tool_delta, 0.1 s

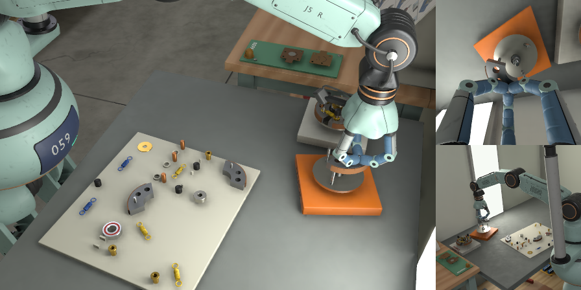R 255 614 636, 0 100 0, 88 0 48, 1, tips 0 -8 132, 8 4 132, -7 4 132. Base. Camera 717, 0 67 74, 100 0 0

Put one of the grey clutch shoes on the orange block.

R500499500500500500499t500508495i490494491m511494492 B500500500
